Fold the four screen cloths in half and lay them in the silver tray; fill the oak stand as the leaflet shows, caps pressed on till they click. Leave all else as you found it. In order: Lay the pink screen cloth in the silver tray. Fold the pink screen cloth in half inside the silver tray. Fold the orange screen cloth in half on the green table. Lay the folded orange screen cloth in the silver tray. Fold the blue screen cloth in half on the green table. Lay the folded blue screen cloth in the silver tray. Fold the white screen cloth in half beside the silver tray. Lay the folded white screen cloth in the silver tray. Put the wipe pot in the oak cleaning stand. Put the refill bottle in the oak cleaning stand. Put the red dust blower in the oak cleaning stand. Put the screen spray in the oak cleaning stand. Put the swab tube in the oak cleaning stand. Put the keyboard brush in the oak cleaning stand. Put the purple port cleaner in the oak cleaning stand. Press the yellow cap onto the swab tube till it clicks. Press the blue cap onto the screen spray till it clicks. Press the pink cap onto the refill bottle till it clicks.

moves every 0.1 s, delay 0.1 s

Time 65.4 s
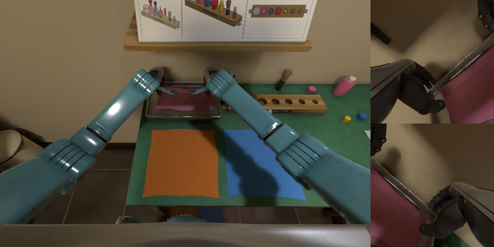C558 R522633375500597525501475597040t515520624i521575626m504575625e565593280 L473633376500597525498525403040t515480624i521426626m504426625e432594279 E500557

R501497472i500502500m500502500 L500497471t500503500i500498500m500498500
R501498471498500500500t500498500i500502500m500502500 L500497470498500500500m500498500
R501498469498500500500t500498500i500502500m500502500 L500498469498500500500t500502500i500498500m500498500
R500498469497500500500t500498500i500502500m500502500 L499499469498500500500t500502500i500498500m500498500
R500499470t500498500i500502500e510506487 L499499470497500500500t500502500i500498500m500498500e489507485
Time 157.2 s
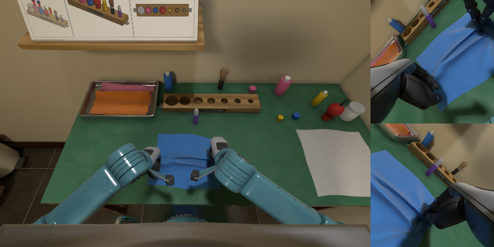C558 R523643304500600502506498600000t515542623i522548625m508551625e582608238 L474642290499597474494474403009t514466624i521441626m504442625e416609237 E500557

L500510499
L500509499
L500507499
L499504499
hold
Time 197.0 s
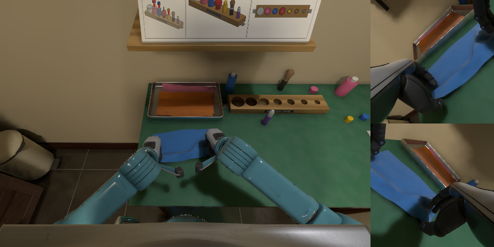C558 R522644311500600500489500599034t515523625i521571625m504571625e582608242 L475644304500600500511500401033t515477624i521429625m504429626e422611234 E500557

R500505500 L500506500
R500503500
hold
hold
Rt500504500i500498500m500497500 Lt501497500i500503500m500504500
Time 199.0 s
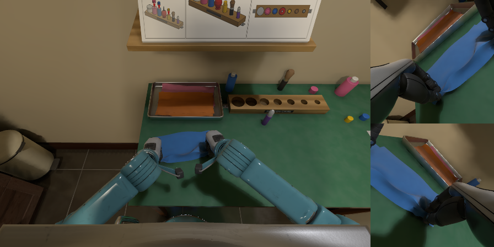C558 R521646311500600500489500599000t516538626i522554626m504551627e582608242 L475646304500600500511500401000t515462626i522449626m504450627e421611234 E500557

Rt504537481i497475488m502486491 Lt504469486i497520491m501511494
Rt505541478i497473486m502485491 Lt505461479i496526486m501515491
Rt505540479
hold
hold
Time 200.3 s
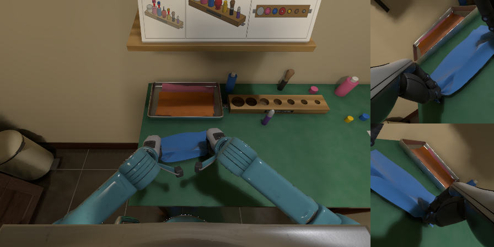C558 R521642311500600502490498600000t516539626i522553626m503551627e581608242 L475642305500600502510502400000t516460625i522451625m505456623e421611235 E500557

R500483504503501500500e501498506 L500482506503501500500
R500482504503501500500 L500483506503502500500
R500484504503502500500 L500484506503502501500
R500484503503502501500 L499484506503501501500
R500484503503501501500 L500483506503501500500
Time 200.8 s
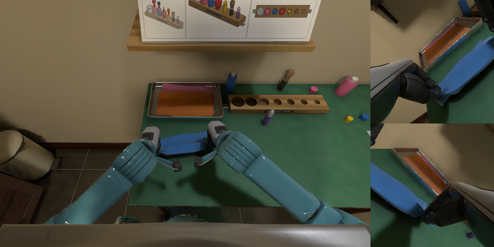C558 R521633314500600507493493600000t516539626i522553626m503551627e581608245 L475633309499600507507507401000t516460625i522451625m506456623e421610238 E500557

R500484504504501500500 L500483506504501500500
R500484504504501500500 L500484507504501500500
R501484504504502500500 L500484508504502500500e498498510
R501484504504502500500 L500484508504502501500e497498510
R500485504505501500500 L500485508505501501500e498498509
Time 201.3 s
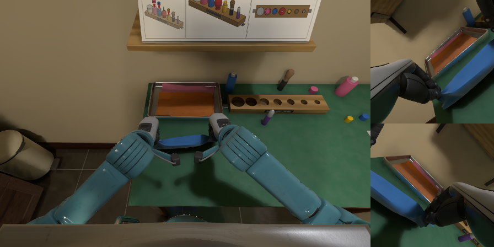C558 R522625316499599514496486599000t516539626i522552626m503551627e580608246 L474624313499599514505514401000t516460625i522451625m506456623e421610242 E500557

R500486504505501500500 L500487508505501500500e499499507
R500488504504502500500 L500489508504502500500
R500490505504502500500 L499490508504502500500
R500492506505501500500 L500491509505502500500
R500493507505501500500 L500492510505502500500
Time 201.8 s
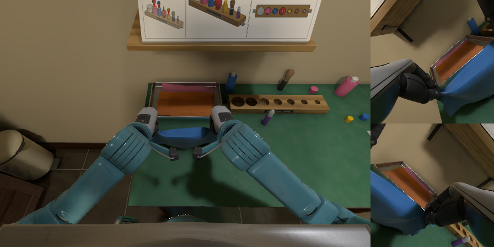C558 R522618318500597522498478597000t516539626i522552626m503551626e579608248 L474618317500597523502523403000t516459625i522451625m506456623e421609246 E500557

R500494507505502500500 L500494511505502500500
R500495507505502500500 L500495511504501500500
R500496506504502500500 L500496509503501500500
R500497505 L500497506503501500500
R500499503501500500500 L500499503
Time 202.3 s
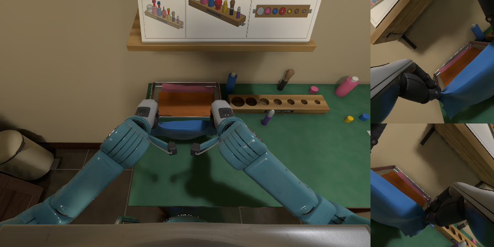C558 R522615322500595530501470595000t516539626i522552626m503550626e578608249 L475615323500595530499530405000t516459625i522451625m506456623e420608248 E500557

hold
hold
hold
hold
hold
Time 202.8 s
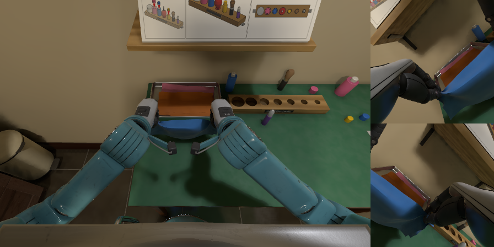C558 R522615323500595531501469595000t516539626i522552626m503550626e578608249 L475614323500595531499531405000t516459625i522451625m506456623e419608248 E500557

hold
hold
hold
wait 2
R500503504 L500503504
R500506508 L500507509
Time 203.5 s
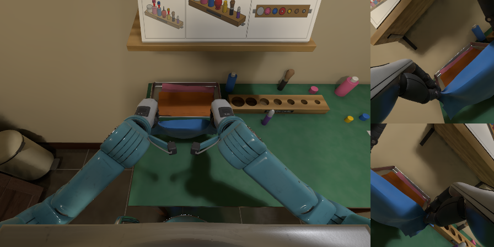C558 R522615323500595531501469595000t516539626i522552626m503550626e578608249 L475614323500595531499531405000t516459625i522451625m506456623e419608248 E500557

R501510512501500500500 L500510513501500500500
R501512515e503497504 L500511515
R501513517e503497506 L500512517
R501512519501500500500e501497507 L500513519
R501512519 L500512519501500500500
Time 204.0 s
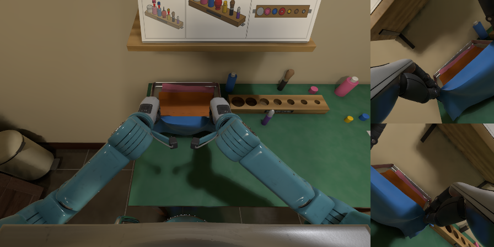C558 R522620330501595532501468595000t516539626i522552626m503550626e578607251 L475620330500595532499532405000t515456624i522451625m506456623e420608250 E500557

R501510519 L500510518
R501508519 L500508518
R500506519 L500506519
R500505520 L500505521
R500505521 L500505521e502495515
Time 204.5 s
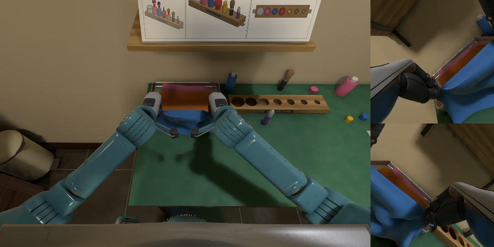C558 R523625340501595532501468595000t516539626i522552626m503550626e577606256 L475625341500595532499532405000t515455624i522451625m506456623e421607255 E500557

R500504521 L501504521499500499500
R500504521499500500500 L500504521
R501503521 L500503521
R500502520499500501500 L500502520
R500502518 L501502518499500500500
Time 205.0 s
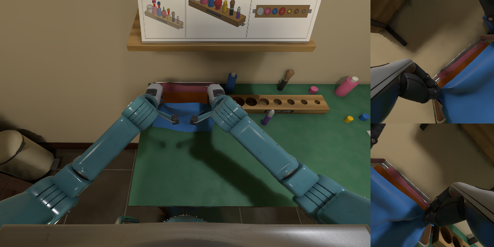C558 R523627351501595531501469595000t516539626i522552626m503550626e574603262 L475627352501595531499531405000t515455624i522451625m506456623e424604262 E500557

R500501517499500500500 L501502517
R501501517 L500501518499500500500
R501501517499500500500e497492514 L500501517498500500500
R500501516498500500500 L500501516498501500500
R500501516498500500500 L500501515498500500500
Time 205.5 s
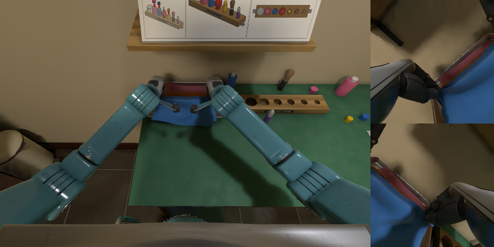C558 R523628361501596529501471596000t516539626i522552626m503550626e571600269 L475628362500596529499529404000t515455624i522451625m506456623e428601269 E500557

R500501514498500501500 L500501514498500500500
R500501513498500500500 L500501513
R501503511498500500500 L500502511498500500500
R500504510498500500500 L500504510
R500506509498500500500 L500505510498500500500
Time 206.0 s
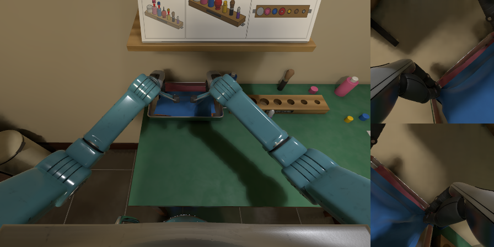C558 R523629368501597525501475597000t516539626i522552626m503550626e568597275 L475629369500597525499525403000t515455624i522451625m506456623e430597275 E500557

R500506509498500500500 L500507509498500500500
R500507508498500500500 L500507508498500500500
R500508507498500500500 L500508507497500500500
R500508507498500500500 L500508507
R500508507498500500500 L500507507498500500500
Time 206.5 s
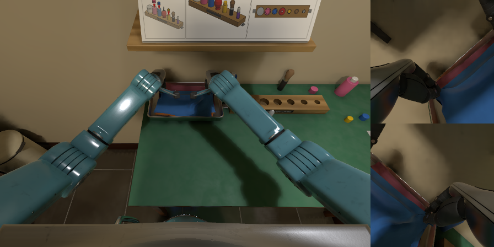C558 R523633372501598521501479598000t516539626i522552626m503550626e565594279 L475633373500598521499521402000t515455624i522451625m506456623e433595279 E500557

R501507507498500500500 L500507506498500500500
R500507507498500500500 L500507507498500500500
R500508506497500500500 L500508507498500500500
R500508506 L501508506498500500500
R500506506498500500500 L500507506498500500500
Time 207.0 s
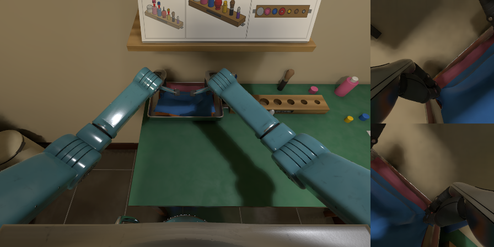C558 R523637376501599517501483599000t516539626i522552626m503550626e562592282 L475637377500599517499517401000t515455624i522451625m506456623e437592282 E500557

R500506505 L500506506498500500500
R500505504499500501500 L500505504
R500503503499500500500 L500503502
L500501501
R500500500500500500500
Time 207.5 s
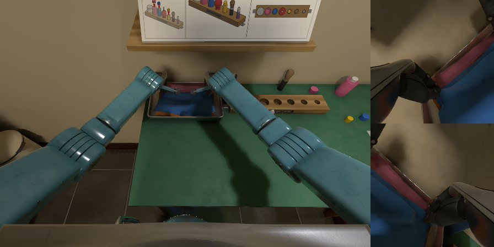C558 R523640378500599514501486599000t516539626i522552626m503550626e559589284 L475640379500599514499514401000t515455624i522451625m506456623e439589284 E500557

hold
hold
hold
R500500502
R500500503 L500500501
R500500504
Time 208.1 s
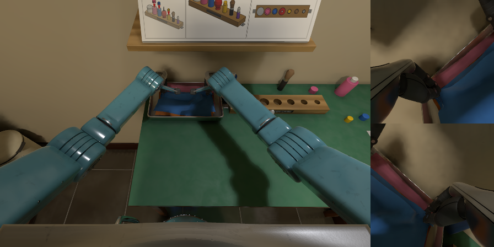C558 R523640379500599514501486599000t516539626i522552626m503550626e559589284 L476640379500599514499514401000t515455624i522451625m506456623e439589285 E500557

R500500505 L501500501
R501499506501500500500
R501499505 L501500501
R501500505 L500500502
R501500505501500500500
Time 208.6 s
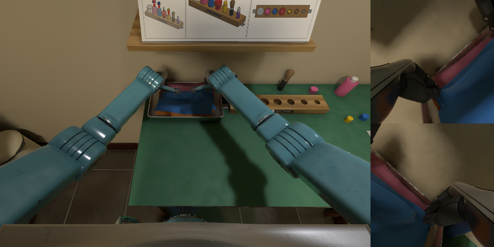C558 R524640381500599515501485599000t516539626i522552626m503550626e558587286 L476640380500599514499514401000t515455624i522451625m506456623e440589285 E500557

R500500504 L501500501
R500500502
R500499501
hold
hold
hold
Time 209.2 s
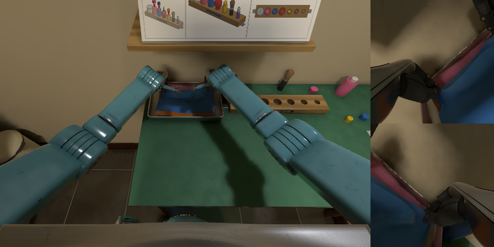C558 R524640383500599516501484599000t516539626i522552626m503550626e557586287 L476640380500599514499514401000t515455624i522451625m506456623e440588285 E500557

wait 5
Li496524487
Rt504535483i497478489m502488493 Lt504473486i497520490m499505497
Rt501518492i499491495m501497496 Lt502489494i498507496m499497499
Rt500501498i499503499m501506499 Lt500505500i500493501m499489502
Rt499496499i499505499m501507499 Lt500510502i500493500m499487503
Ri499505500m501506500 Lt500512502i500494500m499486504
Lt500507501i500497499m499494501
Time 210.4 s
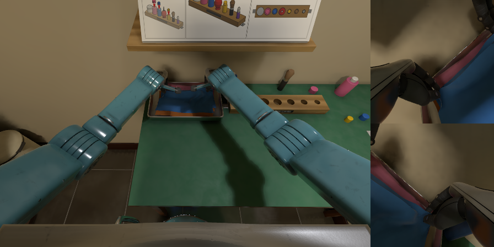C558 R524640383500599516501484599004t515538624i521556625m503556625e557586287 L476640380500599514499514401001t515461624i521444626m504445625e440588285 E500557

Ri500501500m501501500 Lt500502500i500499500m500499500
Rt500499500i500501500m500501500 Li500499500m500500499
Rt500497500i500503500m500503500 Lt500503500i500496500m500497500
R500500501
L500500501
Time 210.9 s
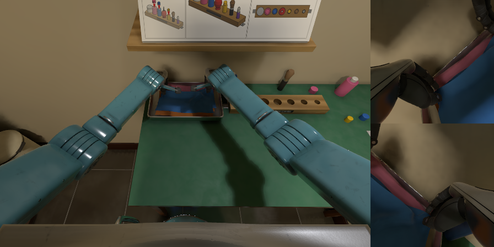C558 R524640383500599516501484599012t515534624i521560625m504560625e557586287 L476640380500599514499514401012t515466624i521440625m504440625e440588285 E500557

hold
Rt500496500i500504500m500504500 Lt500504500i500496500m500496500
hold
hold
Ri500501500m500501500
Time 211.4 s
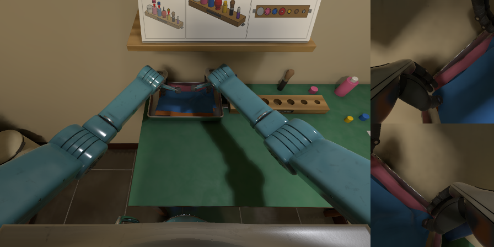C558 R524640383500599516501484599021t515529624i521565625m504565625e557586287 L476640380500599514499514401021t515471624i521435625m504435625e441588286 E500557

R500500502t501498500i500501500m500501500 L500500502m500499500
R500499504501500500500t501499500 L500499505
R500497506503500500500t500498500i500501500m500501500 L500497507501500500500t500502500i500499500m500499500
R500496507504500500500t500499500 L500496509502500500500t500501500
R500496507504500500500t500498500i500501500m500501500 L500495509503500500500t501502500i500498500m500499500
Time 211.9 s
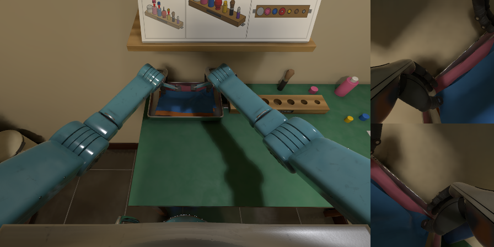C558 R524639385500598518501482598024t515528624i521566625m504566625e556585288 L476639383500599515499515401023t515472624i521434625m504434625e442587287 E500557

R500495506503500500500t500499500 L500495507503500500500
R500493502503500500500t500497500i500503500m500503500 L500494502504500500500t500503500i500497500m500497500
R500490496503500500500t500499500i500501500m500501500 L500491496504500500500t500501500i500499500m500499500
R500489490503500500500t500496500i500505500m500505500 L499488491505500500500t500504500i500496500m500496500
R500487486503500500500t500499500i500501500m500501500 L499486488505500500500t500501500i500499500m500499500
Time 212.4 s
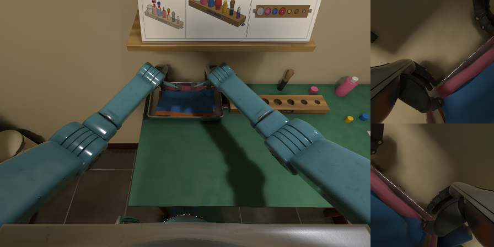C558 R524635386500597524501476597028t515525624i521568625m504568625e557586287 L476635384500598522499522402028t515475624i522431625m504432625e441587286 E500557

R501488487503500500500t500495500i500505500m500505500 L500488489504500500500t500505500i500495500m500495500e486510490
R501491490 L500491491503500500500
R500495494 L500495495t500504500
hold
hold
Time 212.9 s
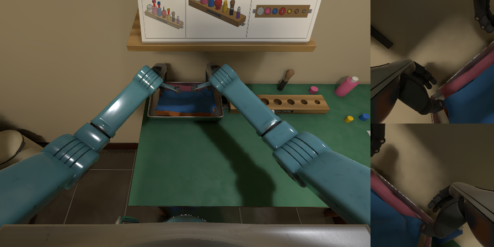C558 R524630381500596527501473596039t515520624i521574625m504574625e563591282 L476630380500596527498527404039t515480624i522426625m504426625e435592282 E500557

L500500500
Lm500499500
R500500496t500498500i500502500m500502500e505500499 L500500496t500502500i500498500m500498500
R500499490t500499500i500501500m500501500 L500500490t500501500i500499500m500499500
R501499483499500500500t500496500i500503500m500503500 L500499484499500500500t500503500i500497500m500497500
R501499478t500499500i500501500m500501500 L499498480498500500500t500501500i500499500m501499500
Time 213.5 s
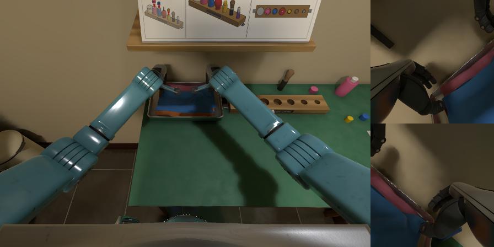C558 R524630378500596527501473596042t515519624i521575625m504575625e564592281 L476630377500596527498527404042t515482624i522425625m504425625e434593280 E500557

R501498475498500500500t500496500i500504500m500504500 L500498476498500500500t500504500i500496500m501496500
R501498472498500500500t501499500i500501500m500501500 L500498473498500500500t500501500i499499500m500499500
R501498470498500500500t501496500i500504500m500504500 L500498472498500500500t500504500i499496500m500496500
R501498468497500500500t500499500i500501500m500501500 L500498470498500500500t501501500i500499500m500499500e485506488
R501498468497500500500t500495500i500504500m500504500 L500499469497500500500t501504500i500496500m500496500
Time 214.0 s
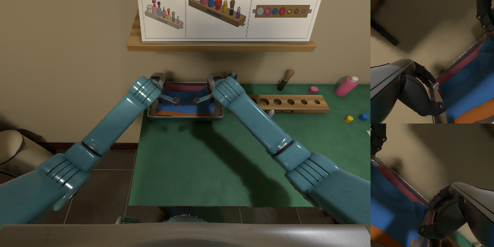C558 R524629363500597524501476597050t515515624i521579625m504580625e570598273 L476629363500597524499524403050t515485624i521421625m504420626e429599273 E500557

R501499468497500500500t500499500i500501500m500500499 L500499469497500500500t500501500i500499500m500499500
R501499468497500500500t500495500i500504500m500504500e511507485 L500499470497500500500t500505500i500496500m500496500
R500499470497500500500t500499500i500501500m500501500e510505486 L500499471497500500500t500501500i500499500m500499500
R500500471497500500500t500496500i500504500m500504500e507505486 L500500471497500500500t500504500i500497500m500497500
R500501470496500500500t500499500i500501500m500501500e506506485 L499502471496500501500t500501500i500499500m500499500
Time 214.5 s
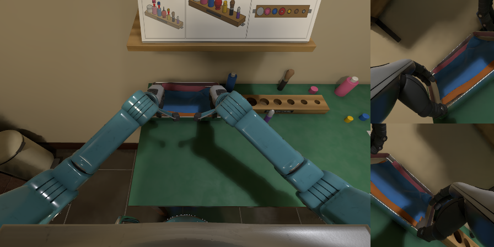C558 R525628346500598520501480598057t515511624i521583625m504583625e576602264 L476628347501598520499520402057t515489624i521417625m504417626e423603265 E500557

R499503468496500499500t500497500i500503500m500503500e506506485 L500503469496500501500t500503500i500497500m500497500
R499504467496500500500t500499500i500501500m500501500 L500503467496500500500t500501500i500499500m500499500
R500505466495500500500t500497500i500502500m500502500 L499505466495500500500t500503500i500498500m500498500
R500505466495500500500t500499500 L499506466495500500500t500501500i500499500m500499500
R499506467495500500500t500498500i500502500m500502500 L500506467495500500500t500502500i500498500m500498500
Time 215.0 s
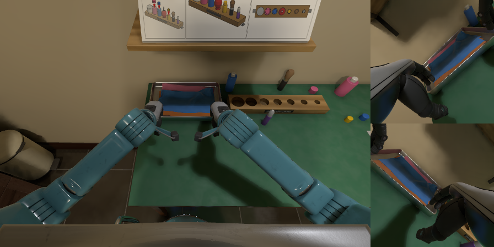C558 R525630328500599512501488599063t515508624i521586625m504586625e579605255 L475630329500599512499512401063t515492624i521414625m504414626e420606256 E500557

R499506469495500500500 L500506468495500500500t500501500i500499500m500499500e494503486
R500505472495500499500t500498500i500502500m500502500 L500505472495500501500t500502500i500498500m500498500
R500505476496500499500 L500504477496500500500i500499500m500499500
R500504483497500500500t500498500i500502500m500502500 L500504482497500500500t500502500i500498500m500498500
R500503488 L500503488t500502500
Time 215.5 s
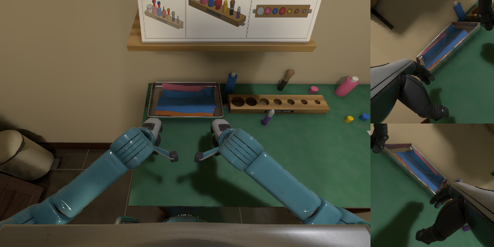C558 R524633313500600505501495600067t515506624i521588625m504588625e581608246 L475633314500600505499505400067t515494624i521412625m504412625e417608247 E500557

R499501494499500500500 L500502494499500500500
Li500499500
hold
hold
hold
E489498
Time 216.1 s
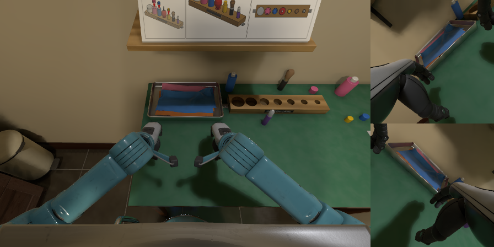C558 R524633310500600504501496600069t515505625i521589625m504589625e581608244 L475633311500600504499504400070t515496624i521411625m504411625e417608245 E500557

E464492
E430484
E399477
E378473
E371471
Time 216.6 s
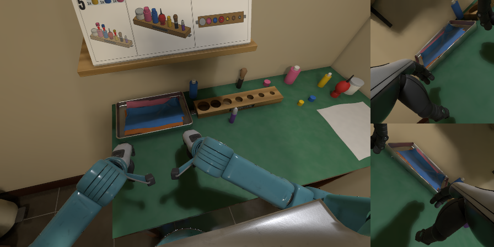C554 R497635313499600503470496595069t515505625i521589625m504589625e573609268 L451635299499600504530504405070t515496624i521411625m504411625e416609218 E482553

E379473
E402478
E436486
hold
hold
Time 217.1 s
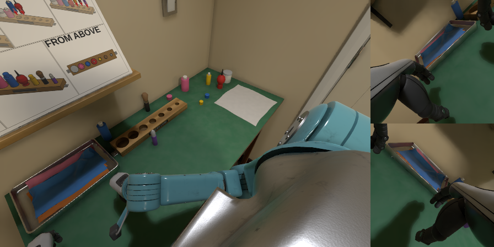C547 R453637299497600502424496565069t515505625i521589625m504589625e541612300 L421637262497600503576504435070t515496624i521411625m504411625e434612175 E450546

hold
hold
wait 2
R504501505 L504500505
R508501510500501500500 L508500510
R512501515e514494511 L512500515
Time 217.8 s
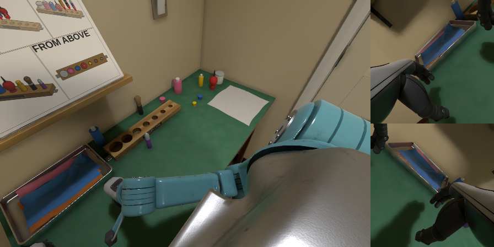C546 R452638298497600502423496563069t515505625i521589625m504589625e540612302 L421638261497600502577504437070t515496624i521411625m504411625e436612174 E448546

R514501518499501500500e517492514 L515501519499501500500
R517501521499502499500 L517501522
R519501524 L519501524
R521502526500502500500i500499500m500499500 L520501526500500499500t500499500i500501500
R521502527500502500500 L522502528500501499500
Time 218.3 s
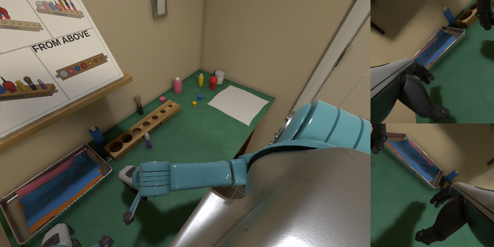C546 R460638308498600501424498565069t515505625i521589625m504589625e549608308 L429638271497600501577503436070t515496624i521411625m504411625e441614185 E448546

R522502528500502499500 L523502529e511498529
R523501529500502499500 L523501529500501500500e511496529
R523501529500502500500t500501500 L523501529500501499500m500501500e508494529
R522502528499502500500 L523501529500501499500e500491530
R521502527499502499500 L522502528e494488530
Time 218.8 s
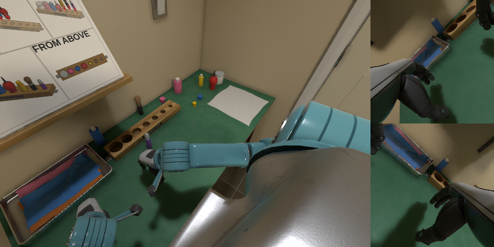C546 R472639323498600501427498568069t515505624i521588625m504588625e563599315 L441639286499600501576502435069t515495624i521412625m504411625e446613201 E448546

R520502526500502499500 L520501527e492487530
R519501523 L518501524500501499500t500499500i500501500e495487527
R517501521500501500500 L517501521e498487524
R514501518500502500500 L514501518e498487521
R512502515 L512501515e497489518
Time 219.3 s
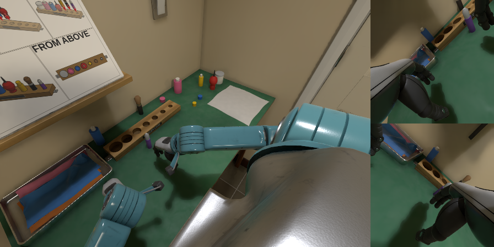C546 R482640336499600501428499570068t515505624i521588625m504588625e574588320 L452640300499600500575501434067t515494624i521412625m504412625e444606216 E448546

R508501510t500504500i500497500m500498500 L508500511e497491513
R505500506t500501500i500499500m500499500 L505500506e497494508
R503500503t500504500i500498500m500498500 L502500503
Rt500499500i500501500m501500500
hold
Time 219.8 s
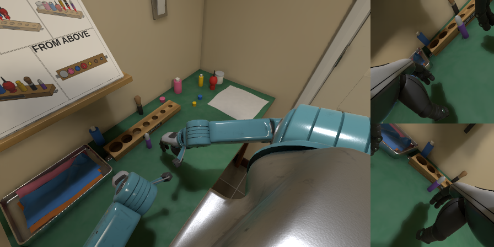C546 R486640341499600501429499571064t515508625i521587625m504587625e577584322 L456640305499600500575501434067t515494624i521412625m504412625e443602222 E448546

Ri500501500m500501500
hold
Re499511490
Re499523478
Re497529470
Re493530467
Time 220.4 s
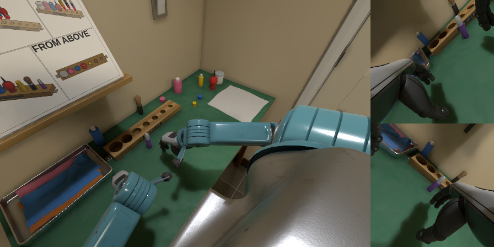C546 R486640341499600501429499571066t515507625i521587625m504587625e577588317 L456640305500600501575501434067t515494624i521412625m504412625e443602222 E448546

Re490530465
Re486529464
Re482528464
Re479525464
Re475523464
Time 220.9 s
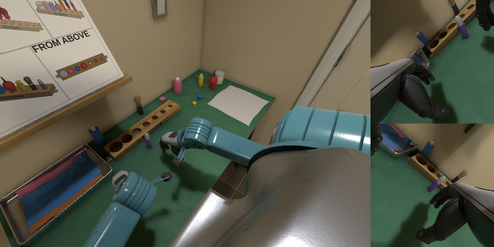C546 R487640341499600500429499571066t515507625i521587625m504587625e572604299 L456640305500600500575501434067t515494624i521412625m504412625e443602222 E448546

Re472520465
Re469518466 L501500500
Re466515468
Re464512469
Re466508474
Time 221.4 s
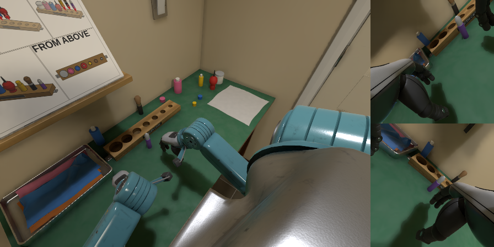C546 R487640341499600500429499571066t515507625i521587625m504587625e557614280 L456640305500600500575501434067t515494624i521412625m504412625e443602222 E448546

hold
hold
hold
hold
hold
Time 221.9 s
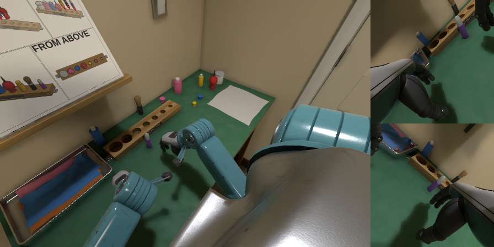C546 R487640341500600501429499571066t515507625i521587625m504587625e548616274 L456640305500600501575501434067t515494624i521412625m504412625e443602222 E448546

B500498500
B500494500
B499487500
B499480500
R501500500499500500500 B499473500
B498466500
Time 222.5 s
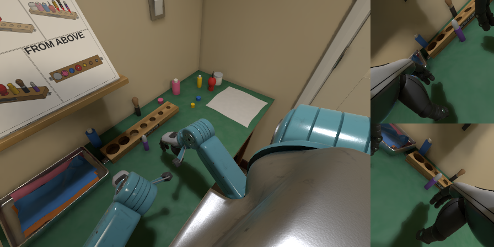C546 R487640342500600501429499571066t515507625i521587625m504587625e548616274 L456640305500600501575501434067t515494624i521412625m504412625e443602222 E448546

B498460500
B498454500
B497449500
B497445499
B497441499
